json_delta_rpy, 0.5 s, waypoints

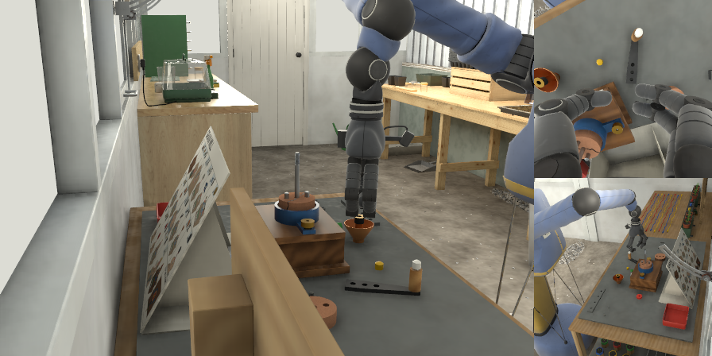R 711 54 157, 0 1 -100, 56 83 0, 32, tips 0 -28 158, 15 27 160, -15 26 160. Base. Camera 1203 888 487, -33 -91 -27, -94 34 -1

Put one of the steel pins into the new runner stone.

{"arm": {"position": {"x": 81.7, "y": -124.2, "z": 117.0}, "rotation": {"roll": -0.5, "pitch": -0.1, "yaw": -3.4}, "thumb": {"thumb_x": 0.0, "thumb_y": -0.3, "thumb_z": 0.1}, "index": {"index_x": 0.0, "index_y": -0.2, "index_z": 0.0}, "middle": {"middle_x": 0.0, "middle_y": 0.9, "middle_z": -0.1}}, "base": {"forward": 0.0, "left": 0.1, "turn_left": 0.0}}
